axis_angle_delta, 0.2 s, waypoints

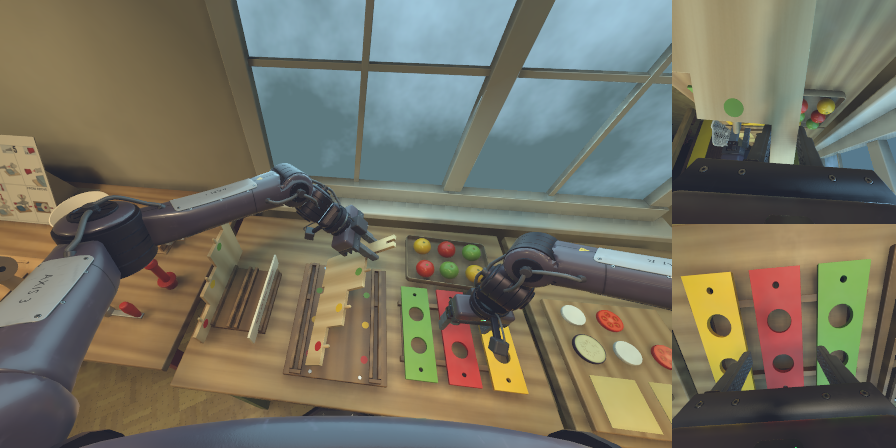R 348 -308 81, 0 0 -100, 10 99 0, 88. L 511 -97 170, -9 -69 -71, 99 -17 4, 31. Base. Head 0 50. Camera 133 -2 725, 64 0 -77, 0 -100 0

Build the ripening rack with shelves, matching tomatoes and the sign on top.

right position: 0.0 -0.1 0.0; rotation: 0.00 -0.33 0.94 0.6
left position: 0.0 -0.8 2.2; rotation: -0.98 0.18 0.04 11.4; gripper: 0.0
base: 0.0 0.0 0.0
head: 0.1 0.0
